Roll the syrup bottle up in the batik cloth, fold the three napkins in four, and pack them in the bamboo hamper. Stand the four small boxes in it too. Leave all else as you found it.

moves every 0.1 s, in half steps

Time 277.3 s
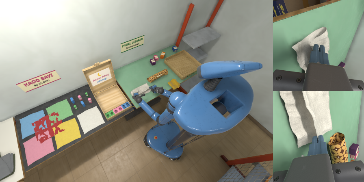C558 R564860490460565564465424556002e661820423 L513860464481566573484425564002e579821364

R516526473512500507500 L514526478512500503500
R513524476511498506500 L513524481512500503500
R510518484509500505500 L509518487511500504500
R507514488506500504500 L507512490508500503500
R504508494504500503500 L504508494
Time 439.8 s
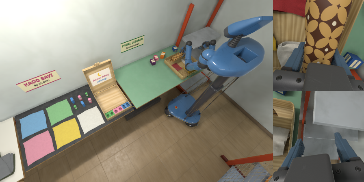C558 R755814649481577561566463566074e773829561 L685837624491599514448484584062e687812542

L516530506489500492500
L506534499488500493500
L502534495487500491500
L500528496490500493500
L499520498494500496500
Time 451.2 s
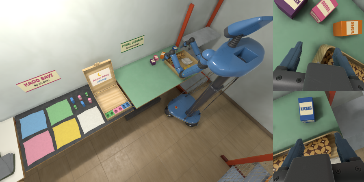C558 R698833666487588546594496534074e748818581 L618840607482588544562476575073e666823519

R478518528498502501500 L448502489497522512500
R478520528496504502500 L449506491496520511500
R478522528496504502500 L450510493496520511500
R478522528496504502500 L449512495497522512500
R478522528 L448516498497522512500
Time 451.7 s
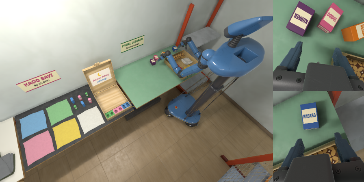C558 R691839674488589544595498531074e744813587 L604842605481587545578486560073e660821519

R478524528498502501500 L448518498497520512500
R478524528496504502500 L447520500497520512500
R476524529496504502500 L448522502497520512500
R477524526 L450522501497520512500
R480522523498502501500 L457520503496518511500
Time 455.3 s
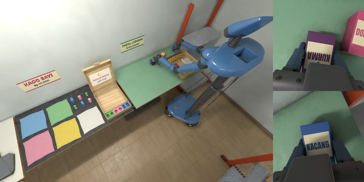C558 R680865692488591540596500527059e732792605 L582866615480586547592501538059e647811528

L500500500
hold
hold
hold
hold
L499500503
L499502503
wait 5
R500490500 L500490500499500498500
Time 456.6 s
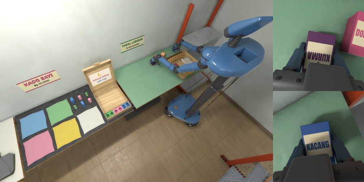C558 R680865692488591540596500527059e732792605 L581866615480586547592501538058e646811529

R500478500 L499478498
R500462500 L499462498
R503450496 L504452494500498500500
R506440493 L511448486
R507440488502498499500 L520448477
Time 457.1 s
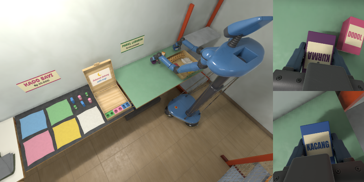C558 R681854691488591540596500528059e734796602 L582857614481587546592500539058e647812528

R510442484 L528454469
R515448480500498500500 L534460464500498500500
R519456474500496500500 L536470463
R521468470500496500500 L537476465500498500500
R527474463500496500500 L539480466500498500500
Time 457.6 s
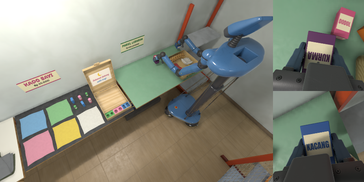C558 R684842686487590541595500530059e738803597 L590848606480587546592500540058e654818521

R531476459500494500500 L540482468500498500500
R533482453500494500500 L544486466500498500500
R534486451500494500500 L546486467500496500500
R536492450500494500500 L549488468
R535498453500496500500 L552488469499498498500
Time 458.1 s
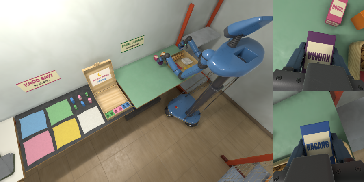C558 R693837674485590540594500535059e745813588 L602843597479587545590500543058e663824513

R534500455499496498500 L554490468499498498500
R534500455499496498500 L552490469500496500500
R533500453500496500500 L553492471
R533502453500496500500 L553494473500498500500
R533502453500496500500 L552496474500498500500
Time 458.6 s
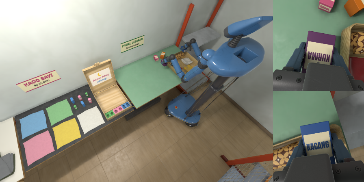C558 R703837660484590540592499539059e753821578 L618841588478587544589500545058e672828504

R535502453498494501500 L553496475500496500500
R536502454 L553496477
R534502455500496500500 L552496478500498500500
R533502453500496500500 L552498480
R533502453499496498500 L555498481500498500500
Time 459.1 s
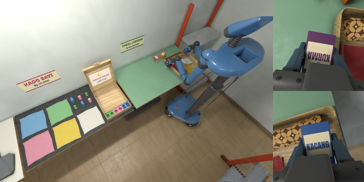C558 R712838647481590538590500543059e761826567 L632841581476587544588500547058e680830495

R533502453499496498500 L556496483500496500500
R533504453500496500500 L556496483
R533504453500496500500 L557498484499498498500
R534504455500496500500 L557498484499498498500
R534506455500496500500 L556498483502498499500
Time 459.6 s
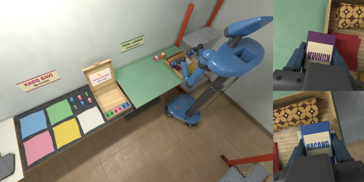C558 R721839634480590538588500547059e769829555 L647840577475587543587500550058e684830487

R533506453500496500500 L556498483502498499500
R533508453500496500500 L555498481500496500500
R533510453500496500500 L555498481
R534512455500496500500 L555502481
R534514455500496500500 L557504480499498498500
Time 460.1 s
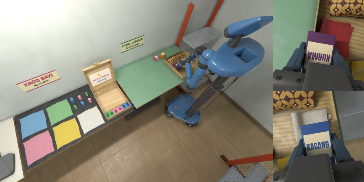C558 R730842622479590537586500550059e778830541 L662840572474587543585500552058e685830478

R532514454500496500500 L556510478
R532514454 L553514477
R531518457499498498500 L546520476500498500500
R530522460499498498500 L537526476
R527524463500498500500 L525532477
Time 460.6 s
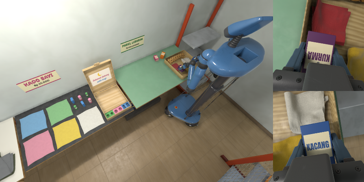C558 R739847610478591536585499553059e786827525 L676845565473587542584500554058e682828469

R521526466 L517538479
R516522473 L510534484
R511516481 L505526491
R507508490 L503512496
L501504497
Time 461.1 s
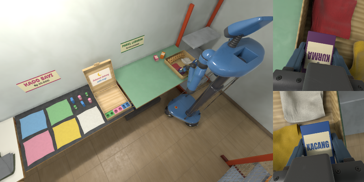C558 R743852603478590536585500553059e791824514 L678853562473587542584500554058e680827463

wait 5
L502498499
hold
hold
L500498500
hold
R500500500 L500500500
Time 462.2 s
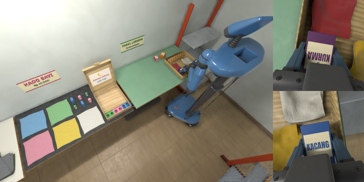C558 R743852603478591536585500553059e791824515 L678853562474587542584500554058e679827463

R500504500 L500504500
R500510500 L502510499
R502516499 L501516497
R502518499 L501518497
R500520500 L502520499503500501500
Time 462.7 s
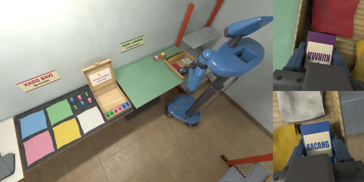C558 R743856603478591536585500553059e791823514 L679857562474587542584500554058e679826461

R500520500 L502520499
R502520499 L502520499
R501516502 L501516497
R500512500 L499512498
R500504500 L500506500
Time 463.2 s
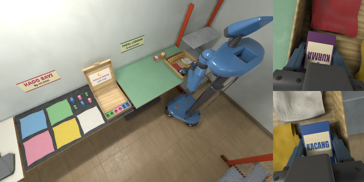C558 R743861604478591536585500553059e792823513 L679862561473586543584500554058e678826459

hold
R502500499
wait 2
L500500500
R500500500
R500502500 L500502500
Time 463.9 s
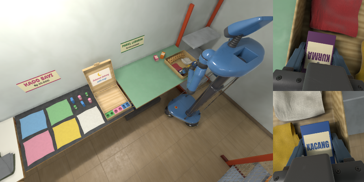C558 R743861604478591536585500553059e792823512 L679863561473586543584500554058e678826459

R500502500 L500502500
R499502498 L499502498
R499502498 L501502497
R500502500 L502502499
R500502500 L500502500
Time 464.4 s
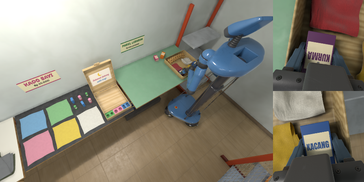C558 R743862604478591536585500553059e792823512 L679864561473586543584500554058e678826459

R500502500 L500502500
R500502500 L500502500
R500502500 L500502500
R502502499 L500502500
R502502499
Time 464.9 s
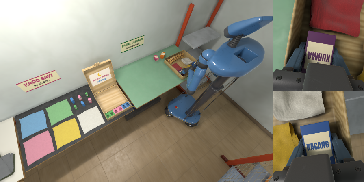C558 R743863604478591536585500553059e792823512 L679865561473586543584500554058e678826459

R500504500 L502502499
hold
R502498499 L500498500
L500498500
hold
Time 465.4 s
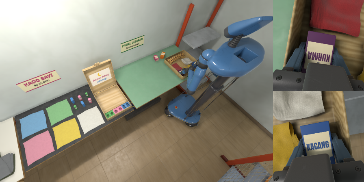C558 R743863604478591536585500553059e792823512 L679865561473586543584500554058e678826459

hold
hold
hold
R499500498500500500506 L500500500500500500507
hold
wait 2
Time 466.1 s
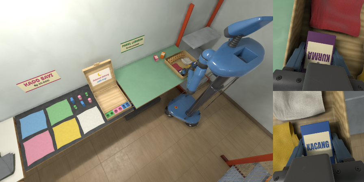C558 R743863603478591536585500553059e792823512 L679865561473586543584500554058e678826459

hold
hold
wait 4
R500496500500500500497 L499494498500500500497
R500492500 L501484497
R500486500 L502474499
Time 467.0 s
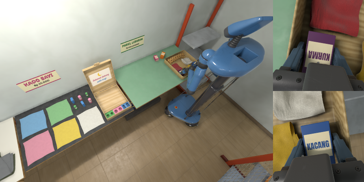C558 R743862603478591536585500553062e792823512 L679862561473586543584500554062e678826459

R500480500 L500460500
R500476500500500500503 L499450503
R500474500 L497442504
R499474503 L495444504
R497472504 L491456509500502500500
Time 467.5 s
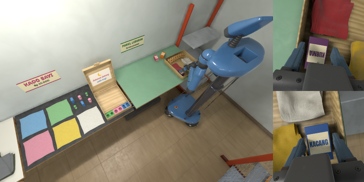C558 R743855604478591536585500553065e791823513 L678849562474586543585500553062e679827463

R497478504 L491474509498502501503
R499488503
L498498501500500500500
L500500500
hold
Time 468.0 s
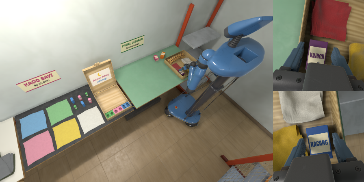C558 R743853604478591536585500553065e790824515 L677846563474587543585500553065e681828466

hold
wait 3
R498500501 L500500500
L498500501
hold
hold
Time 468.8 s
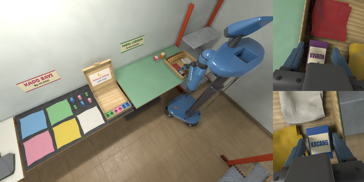C558 R743853604478591536585500553065e790824515 L677846563474587543585500553065e681828466

hold
R497488504 L483492510500502500500
R496476506 L465486523500504500500
R493472510 L451486532500504500500
R493474512 L444488535500504500500
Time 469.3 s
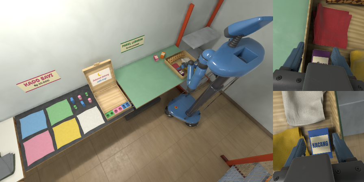C558 R742848606478590536585500553065e789825518 L669844568475587543586500550065e684829470

R493476512 L440490537500504500500
R491476513 L441492534501504502500
R493476514501500502500 L444496531501506502500
R493476514501502502500 L447498529
R496478515504504503500 L449498528500504500500
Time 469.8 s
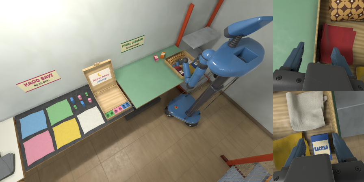C558 R740842610477590537585500552065e785828525 L653843578477587544589500546065e685830483

R498480519505504502500 L449500528500506500500
R499480522505504502500 L446500526
R500480524504504503500 L446500526501504502500
R502480523504504503500 L447500525501504502500
R505480524505504502500 L447500525500504500500
